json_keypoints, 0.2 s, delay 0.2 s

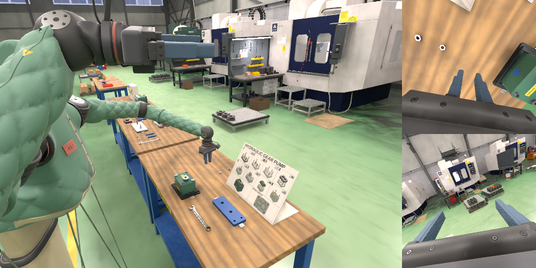R 601 -456 873, 100 3 -7, 2 -99 -11, 110. L 756 446 125, -1 -1 -100, -85 -52 1, 25. Base. Camera 539 -869 881, 12 91 -38, 99 -16 -5
{"right": {"points": [480.9, -459.8, 881.6, 599.2, -391.7, 879.9, 601.9, -520.9, 865.8]}, "left": {"points": [756.3, 447.1, 244.5, 736.3, 434.7, 124.7, 774.8, 458.2, 124.3]}, "base": [0.0, 0.0, 0.000]}

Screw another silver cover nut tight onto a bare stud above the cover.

{"right": {"points": [480.3, -459.8, 881.7, 598.5, -391.7, 880.1, 601.3, -520.9, 865.9]}, "left": {"points": [825.4, 466.8, 232.2, 815.4, 446.4, 112.2, 835.1, 487.1, 112.2]}}
